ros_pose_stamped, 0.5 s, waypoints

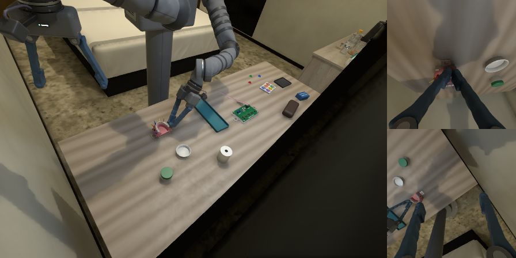R 442 -503 306, 0 0 -100, -43 -90 0, 124. L 487 -218 46, 7 -54 -84, 97 -16 18, 1. Camera 896 -529 609, -45 49 -75, 60 79 16
right_pose: {position: {x: 0.4420, y: -0.5033, z: 0.3063}, orientation: {x: 0.975, y: -0.223, z: 0.000, w: 0.000}}
right_gripper: {position: 0.1240}
left_pose: {position: {x: 0.4872, y: -0.2181, z: 0.0457}, orientation: {x: 0.745, y: 0.602, z: -0.150, w: 0.243}}
left_gripper: {position: 0.0013}

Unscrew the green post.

right_pose: {position: {x: 0.4421, y: -0.5033, z: 0.3063}, orientation: {x: 0.975, y: -0.223, z: 0.000, w: 0.000}}
left_pose: {position: {x: 0.4872, y: -0.2181, z: 0.0447}, orientation: {x: 0.746, y: 0.602, z: -0.150, w: 0.243}}
left_gripper: {position: 0.0120}
